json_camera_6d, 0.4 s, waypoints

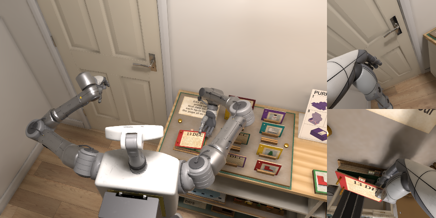R 215 137 1727, -53 72 -44, 33 66 68, 4, tips 17 38 134, 26 58 136, 6 60 135, -12 61 130. L -334 -91 1686, 6 63 78, -15 77 -61, 104, tips 9 10 133, 25 -112 135, 7 -113 135, -11 -113 131. Base. Camera 1523, -6 -63 -78
{"right": {"position": [0.215, 0.137, 1.727], "rotation": [-0.779, -0.211, 0.590, 0.333, 0.658, 0.676], "gripper": 0.004, "thumb": [0.017, 0.038, 0.134], "index": [0.026, 0.058, 0.136], "middle": [0.006, 0.060, 0.135], "ring": [-0.012, 0.061, 0.130]}, "left": {"position": [-0.334, -0.091, 1.686], "rotation": [0.986, 0.078, -0.144, -0.151, 0.775, -0.614], "gripper": 0.104, "thumb": [0.009, 0.010, 0.133], "index": [0.025, -0.112, 0.135], "middle": [0.007, -0.113, 0.135], "ring": [-0.011, -0.113, 0.131]}, "base": [0.000, 0.000, 0.000]}

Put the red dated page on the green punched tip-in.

{"right": {"position": [0.215, 0.137, 1.727], "rotation": [-0.780, -0.211, 0.590, 0.333, 0.658, 0.676], "gripper": 0.018, "thumb": [0.016, 0.033, 0.134], "index": [0.025, 0.067, 0.136], "middle": [0.006, 0.067, 0.135], "ring": [-0.011, 0.068, 0.131]}, "left": {"position": [-0.334, -0.091, 1.686], "rotation": [0.987, 0.078, -0.143, -0.150, 0.775, -0.613], "gripper": 0.104, "thumb": [0.009, 0.010, 0.133], "index": [0.025, -0.112, 0.135], "middle": [0.007, -0.113, 0.135], "ring": [-0.011, -0.113, 0.131]}, "base": [0.000, 0.000, 0.000]}
